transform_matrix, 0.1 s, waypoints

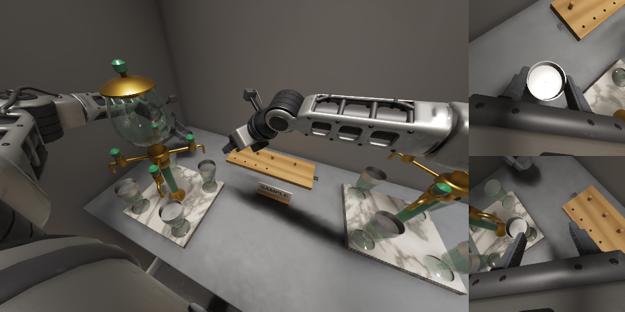R 456 186 214, 27 59 -76, 91 -42 0, 73. L 533 460 117, 39 -47 -79, -77 -63 0, 58. Base. Head 25 43. Camera 115 35 511, 66 31 -68, 42 -91 0
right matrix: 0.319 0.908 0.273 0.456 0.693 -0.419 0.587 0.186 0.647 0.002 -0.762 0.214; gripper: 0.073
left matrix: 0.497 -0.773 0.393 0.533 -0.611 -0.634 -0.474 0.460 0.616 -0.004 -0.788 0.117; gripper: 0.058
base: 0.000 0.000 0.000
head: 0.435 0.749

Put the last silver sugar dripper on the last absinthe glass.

right matrix: 0.319 0.908 0.272 0.456 0.693 -0.420 0.586 0.186 0.646 0.002 -0.763 0.213
left matrix: 0.385 -0.872 0.303 0.521 -0.693 -0.490 -0.529 0.449 0.609 -0.006 -0.793 0.132; gripper: 0.053
head: 0.420 0.749
